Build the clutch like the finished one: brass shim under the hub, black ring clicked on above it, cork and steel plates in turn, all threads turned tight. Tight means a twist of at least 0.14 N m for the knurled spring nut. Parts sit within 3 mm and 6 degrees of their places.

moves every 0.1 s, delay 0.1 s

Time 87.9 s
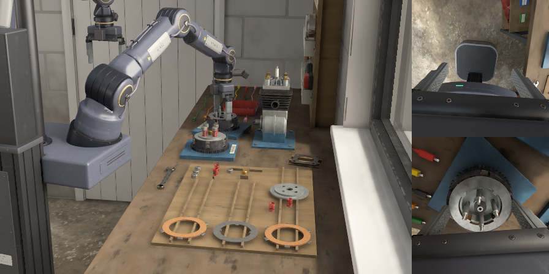C518 R513650777500600500535500406106e471556721 L410596750500600500594500467110e342515718

hold
hold
hold
hold
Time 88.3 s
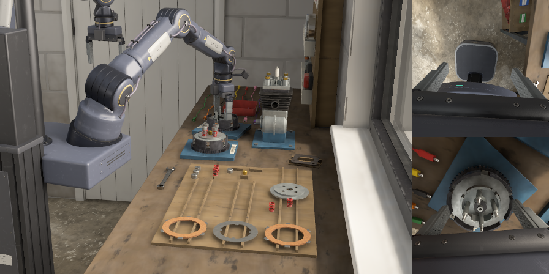C518 R513650777500600500535500406110e471556721 L410596750500600500594500467110e342515718

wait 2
R499492500
R499485500
R499476499
R496471496
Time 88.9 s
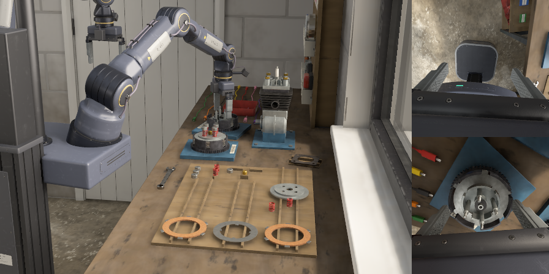C518 R513648777500600500535500406110e470555721 L410596750500600500594500467110e342515718

R486473484
R475481469e482461479
R471490456
R474497452
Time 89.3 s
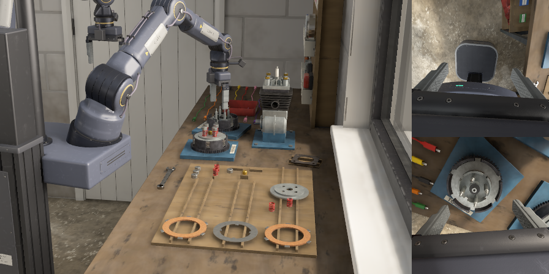C518 R508638771500600500535500406110e466543714 L410596750500600500594500467110e342515718

R482501449
R488502445
R492502444
R493502445
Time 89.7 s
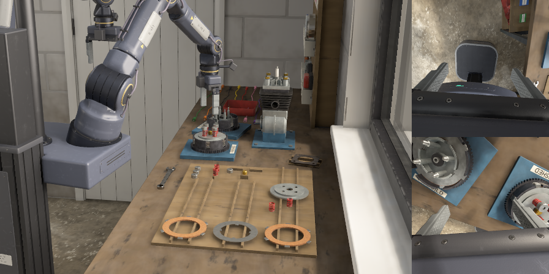C518 R500638749500600500535500406110e462530701 L410596750500600500594500467110e342515719

R494502445
R494502443
R495501444
R494501445500499500500
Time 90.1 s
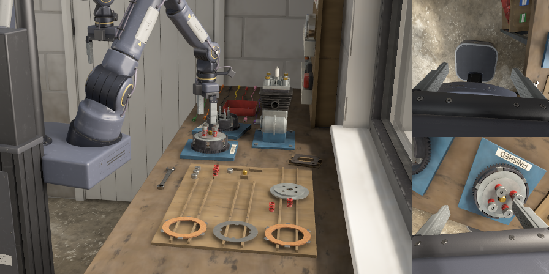C518 R498639726500600500535500406110e462522686 L410596750500600500594500467110e342515719

R495502445
R495502445
R494501445
R494501444
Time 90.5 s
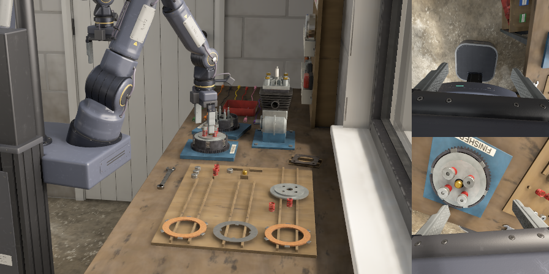C518 R496640702500600501536501407110e461518671 L410596750500600500594500467110e342515719

R494502444
R495502445
R495502446
R494502445
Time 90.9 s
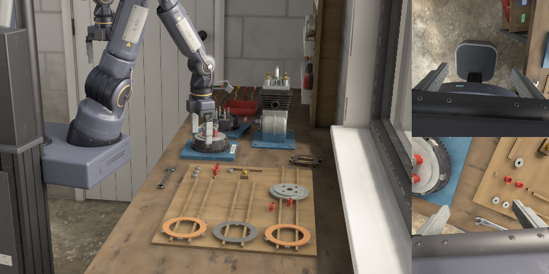C518 R494641679500600501536501407110e458516657 L410596750500600500594500467110e342515719

R494502445
R495502443
R494502444499499500500
R495502446
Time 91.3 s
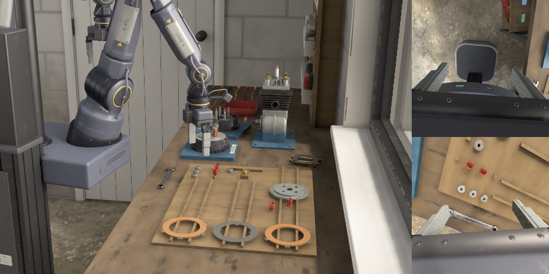C518 R492642655500600501536501407110e454515650 L410596750500600500594500467110e342515719

R495502445
R495503444
R495503444
R495504444
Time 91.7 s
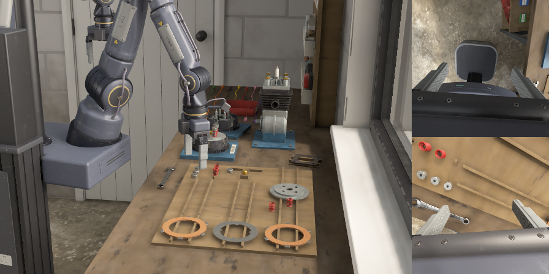C518 R490643632500600501536501407110e458517654 L410596750500600500594500467110e342515719

R495504444
R495505445
R494505445
R494506444e534529478
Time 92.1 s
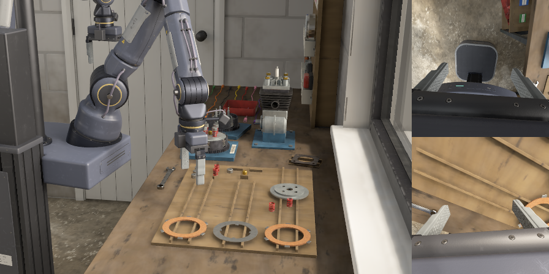C518 R489645609500600500536500407110e474525655 L410596750500600500594500467110e342515719

R494508445e530531474
R494510446e524531469
R494513447e520532465
R494515452e516532466
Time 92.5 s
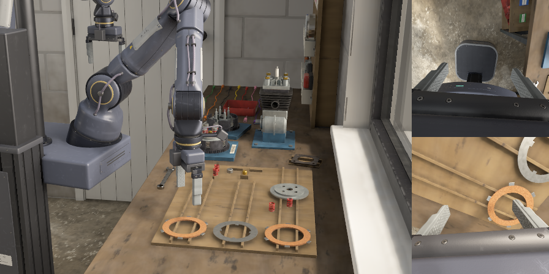C518 R487649585500600500537500407110e487538643 L410596750500600500594500467110e342515719

R495518465
R497518479
R499510491
R499503497
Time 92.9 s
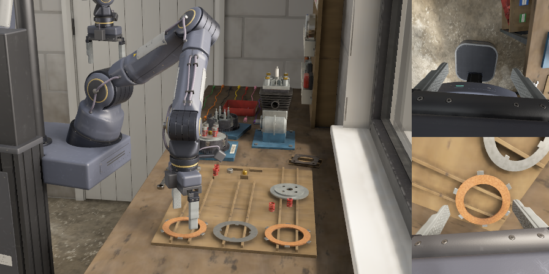C518 R486657570500600501537501407110e493550631 L410596750500600500594500467110e342515719

hold
hold
R499499501
hold
R499501500
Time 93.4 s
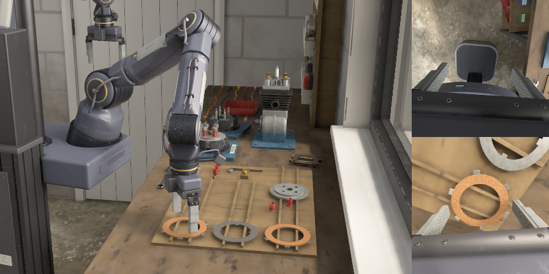C518 R486657569500600500536500407110e493551630 L410596750500600500594500467110e342515719

R499505500
R499508500
R499509500
R499507500
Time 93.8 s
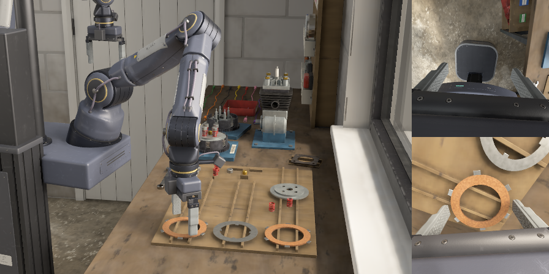C518 R485660569500600500537500407110e493552630 L410596750500600500594500467110e342515719

R499503500
hold
hold
R499499500500500500489
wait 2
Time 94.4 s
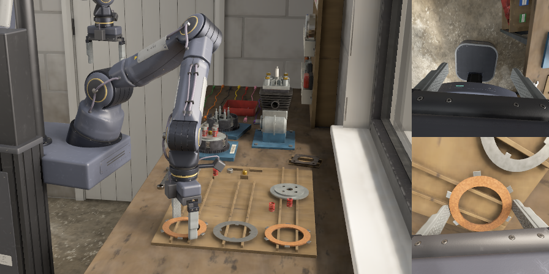C518 R485661569500600500537500407110e494553629 L410596750500600500594500467110e342515719

hold
hold
hold
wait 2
R499493500500500499490
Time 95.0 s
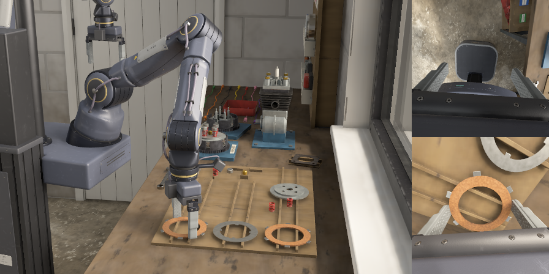C518 R485661569500600500537500407107e494553629 L410596750500600500594500467110e342515719

R499487503
R500481517
R502478533500501500500
R504480546
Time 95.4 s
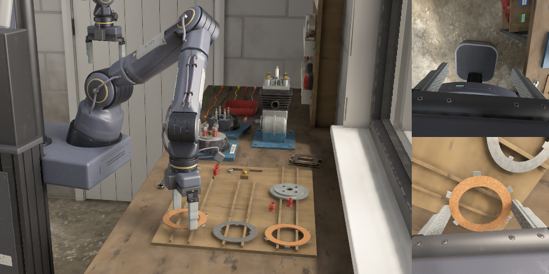C518 R486656574501600500536500407106e492549632 L410596750500600500594500467110e342515719

R504485552500501501500
R504489555501502501500e483472536
R503490555501502500500e479473533
R503491555
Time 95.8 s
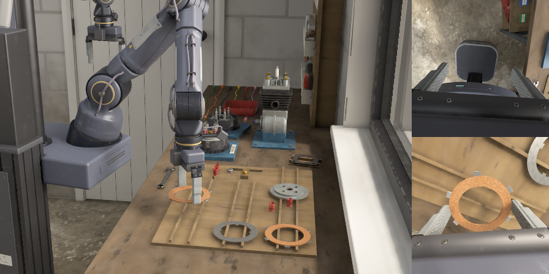C518 R488650596500600500534500406106e485535647 L410596750500600500594500467110e342515719

R504492554500502500500
R504493556
R504493555501502500500
R504493556501502500500e462480500
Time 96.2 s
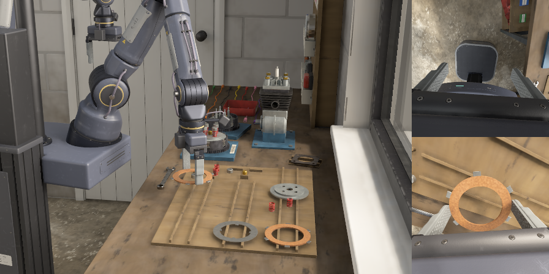C518 R489647619500600499532499405106e472524657 L410596750500600500594500467110e342515719

R504494556e464483488
R504494556500502500500
R504493556
R504493555501502500500
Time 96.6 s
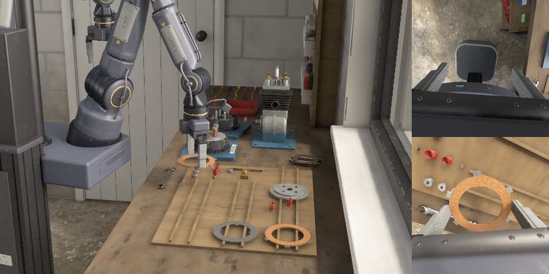C518 R492644643500600499530499404106e458517654 L410596750500600500594500467110e342515719

R503494555501503500500
R503494555500503500500
R504494555500503500500
R504494555
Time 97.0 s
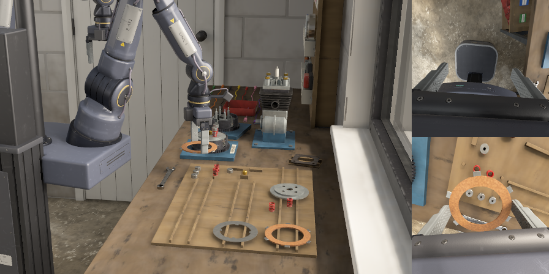C518 R493642667500600499527499404106e456516653 L410596750500600500594500467110e342515719

R503494554501502500500
R503494555501503500500
R503494556
R503494555501502500500
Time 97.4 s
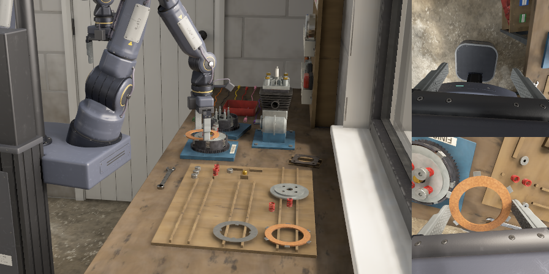C518 R495640690500600499523499403106e458517664 L410596750500600500594500467110e342515719

R504494555501502500500
R504494555501502500500
R503494554500502500500
R504494554500502499500
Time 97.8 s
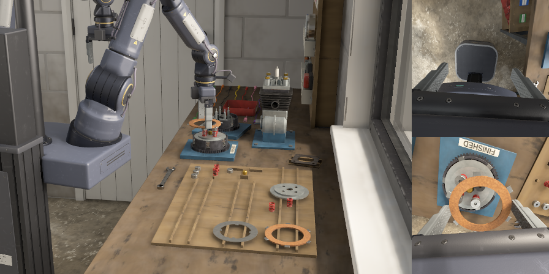C518 R497638714500600500520500402106e460519678 L410596750500600500594500467110e342515719

R504494555
R504494554501502500500
R504494555
R505494554501502500500
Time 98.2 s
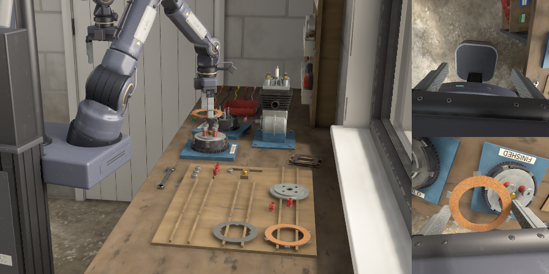C518 R499636738500600500518500402106e459524693 L410596750500600500594500467110e342515719

R506495553
R510494553500502500500
R515495550
R523499547501502499500
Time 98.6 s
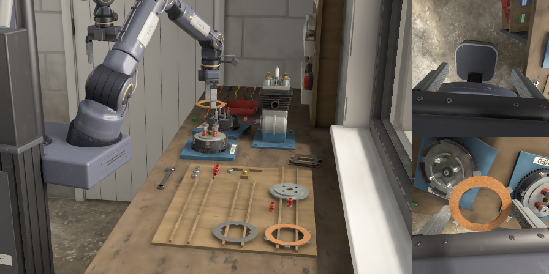C518 R503634761500600499515499401106e460533708 L410596750500600500594500467110e342515719

R528505541
R522513528501501500500
R513517515
R505511505
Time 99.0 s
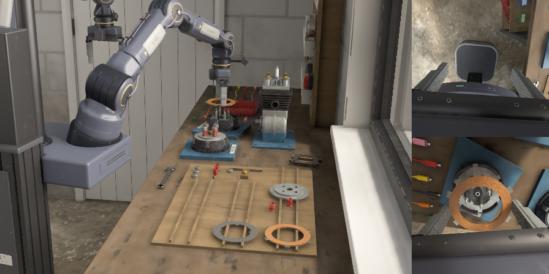C518 R512638776499600499513499401106e465548719 L410596750500600500594500467110e342515718

R501503501
hold
hold
R499501499
R499504499
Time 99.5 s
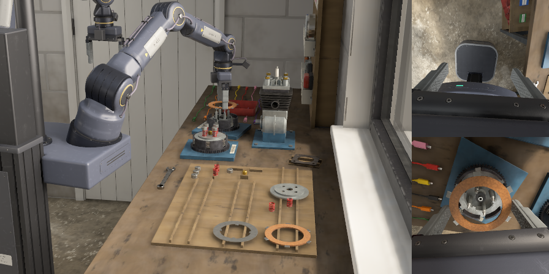C518 R513640777500600500513500401106e467551721 L410596750500600500594500467110e342515718

R499510499
R499514499
R499516499
R499515499
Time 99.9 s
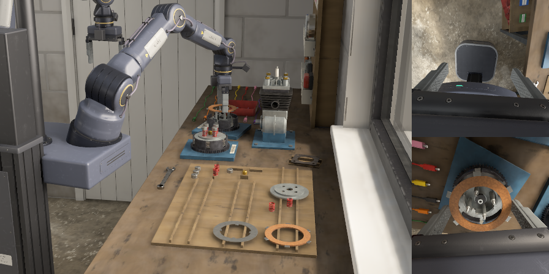C518 R513644777500600500513500401106e467553722 L410596750500600500594500467110e342515718

R499513499
R499510499
R499505500
R499501500
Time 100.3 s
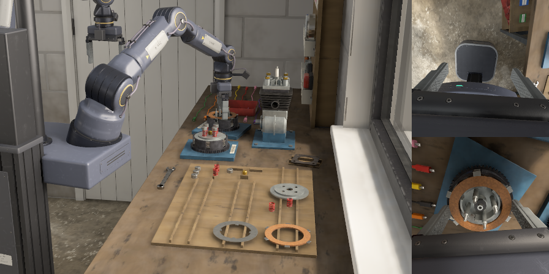C518 R513650777500600500513500401106e468556723 L410596750500600500594500467110e342515718

hold
hold
R499499499500500499510
hold
R499498499500500500500
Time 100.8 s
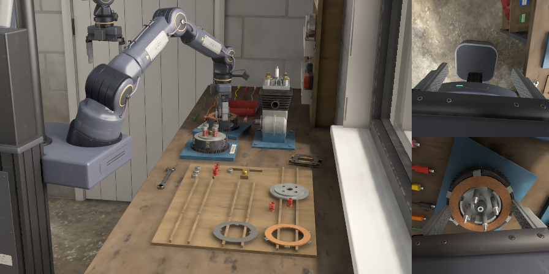C518 R513651777500600500513500401106e468556723 L410596750500600500594500467110e342515718

hold
hold
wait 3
R499493499
R499485499
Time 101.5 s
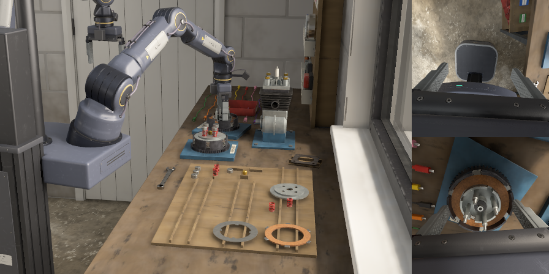C518 R513650777500600500513500401110e468556723 L410596750500600500594500467110e342515718

R499476500
R497470497
R490468484500501500500
R483472468
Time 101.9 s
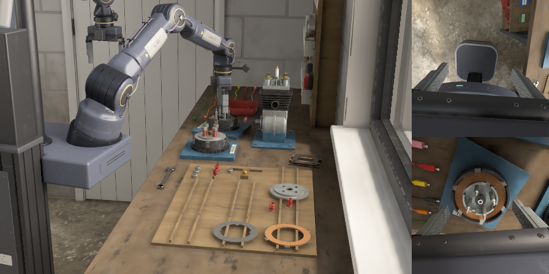C518 R513642777500600500513500401110e467551721 L410596750500600500594500467110e342515718

R477482458500501500500
R475493451500502500500
R480501447
R488503446499502500500
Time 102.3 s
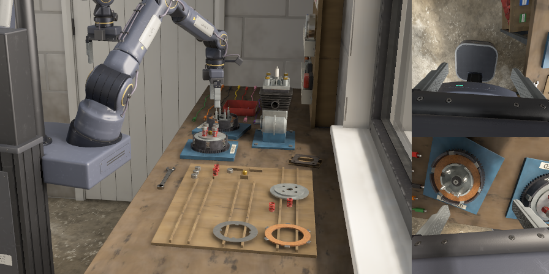C518 R505634760500600501511501401110e461535709 L410596750500600500594500467110e342515718

R494504444499502500500
R498504444500502500500
R502504443500502500500
R503504444499502500500
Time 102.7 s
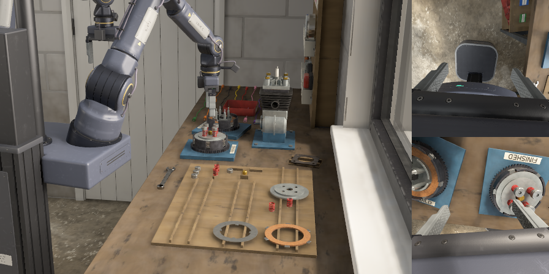C518 R502636737501600501508501400110e460525695 L410596750500600500594500467110e342515719

R503504444499502500500
R503503444500502500500
R504503443500503500500
R504504443
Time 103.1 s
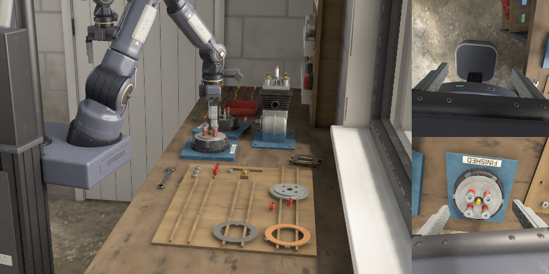C518 R504638713501600501505500400110e462521681 L410596750500600500594500467110e342515719

R504504445499502500500
R503504443499503500500
R503503443
R503503443500502500500
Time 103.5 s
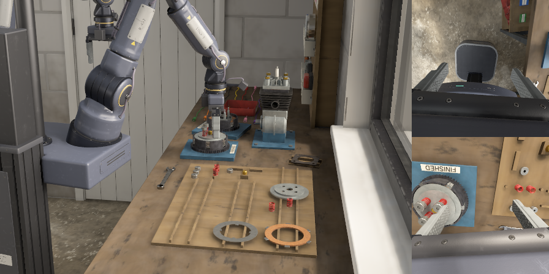C518 R506640690500600500502500400110e463519669 L410596750500600500594500467110e342515719

R504504444500503500500
R504504443
R504504445499502500500
R504504443499503500500
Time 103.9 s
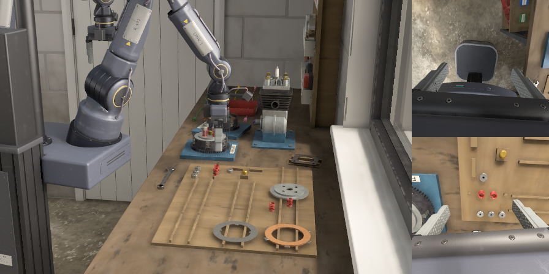C518 R508642666500600501499501400110e463519662 L410596750500600500594500467110e342515719

R504504443
R503503445500502500500
R503504443500502500500
R503504443500502500500
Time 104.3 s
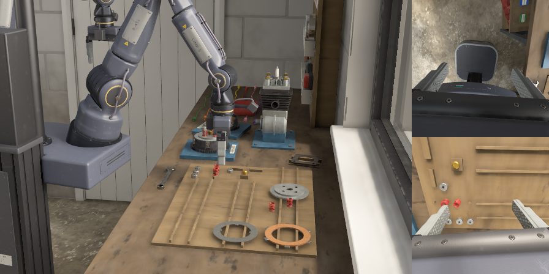C518 R510644642500600500495500400110e468521660 L410596750500600500594500467110e342515719

R503504444499502499500
R503504444499502499500
R503505444500502500500
R504506443500502500500
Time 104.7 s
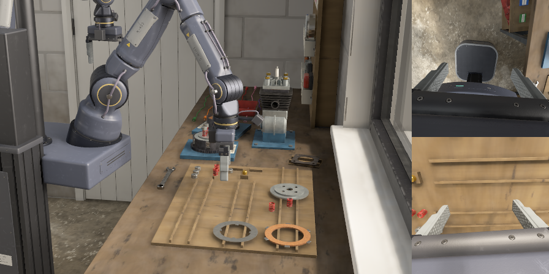C518 R512646618500600500492500400110e478527656 L410596750500600500594500467110e342515719

R504506444500502500500
R503506445
R503507445499502499500e521529475
R503509445499502499500
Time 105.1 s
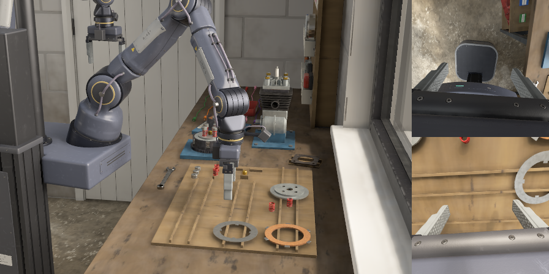C518 R514649594500600501489501401110e488538646 L410596750500600500594500467110e342515719

R503511446500502500500
R503513449500502500500
R502514461
R501514474
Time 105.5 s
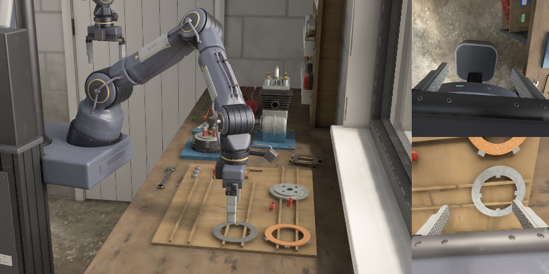C518 R516654571500600501486501401110e494552633 L410596750500600500594500467110e342515719

R500509487
hold
hold
hold
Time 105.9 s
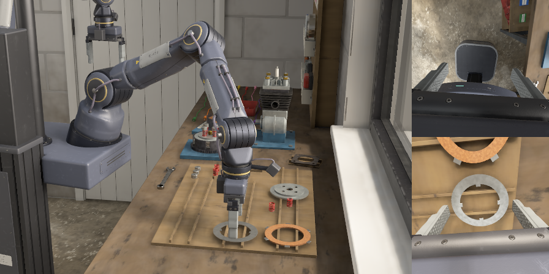C518 R516658564500600500486500401110e496558627 L410596750500600500594500467110e342515719

hold
R500503500
R500507500
R499509500
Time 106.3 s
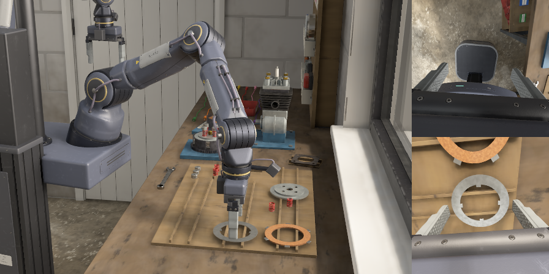C518 R517659564500600500486500401110e496558627 L410596750500600500594500467110e342515719

R499509500
R499505500
hold
hold
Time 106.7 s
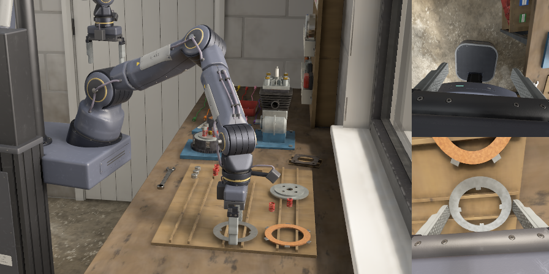C518 R516662564500600500486500401110e496560626 L410596750500600500594500467110e342515719

R499499500500500500489
hold
hold
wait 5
R499493501500500500490
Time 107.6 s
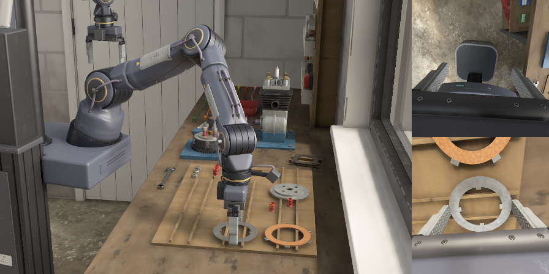C518 R516662564500600500486500401107e496560626 L410596750500600500594500467110e342515719

R499486503
R498479517500501500500
R496476534
R495480547500502500500
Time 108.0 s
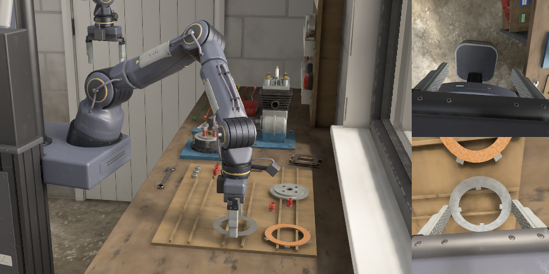C518 R516657567500600500485500401106e495555629 L410596750500600500594500467110e342515719

R495485553500502500500
R495489555500502500500
R495490557
R494491555501502500500
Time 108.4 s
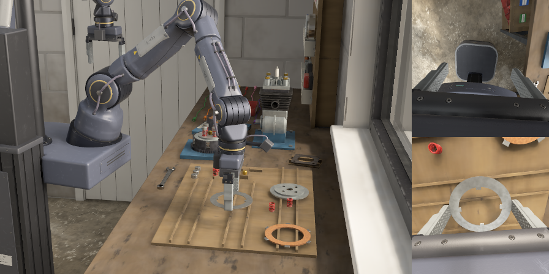C518 R515650589501600500483500402106e490541644 L410596750500600500594500467110e342515719

R494492554
R495492556500502501500
R495493556500502501500
R495493556500502500500
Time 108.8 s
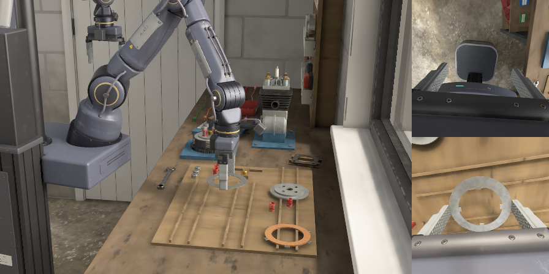C518 R512647613500600500480500402106e481530655 L410596750500600500594500467110e342515719

R494494554501502500500
R495494555501502500500
R495494557500503500500e480488512
R495494557500503500500e482490511
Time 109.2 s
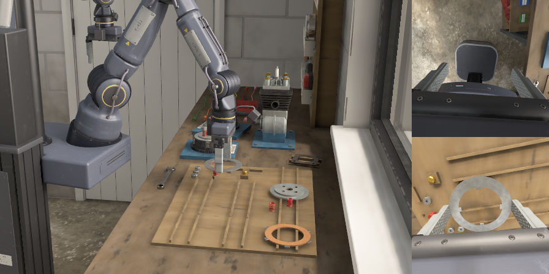C518 R510645636500600500477500403106e471523660 L410596750500600500594500467110e342515719

R494494555501502500500e485493509
R494494555501502500500
R494494556500503500500
R495494556
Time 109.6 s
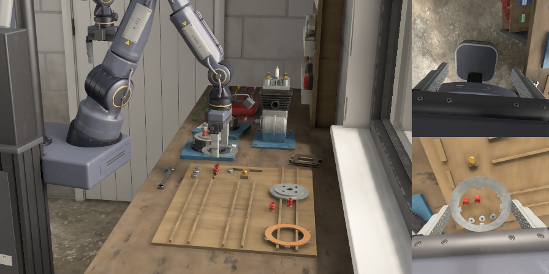C518 R508643660500600500474500404106e464519665 L411596750500600500594500467110e342515719

R495494556501502500500
R494494555501503500500
R494494555
R494494555501502499500
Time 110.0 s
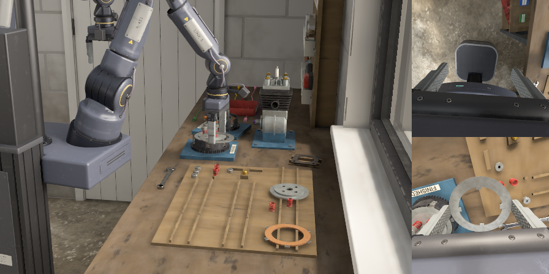C518 R506641685500600499470499405106e461519673 L411596750500600500594500467110e342515719

R494494556501502500500
R494494555501502500500
R495494555500502500500
R494494556500503500500
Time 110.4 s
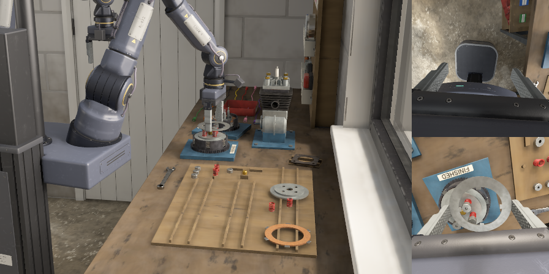C518 R504639708500600500467500406106e459521685 L410596750500600500594500467110e342515719

R494494556
R495494554501502500500
R496494556501502500500
R499494555501502500500
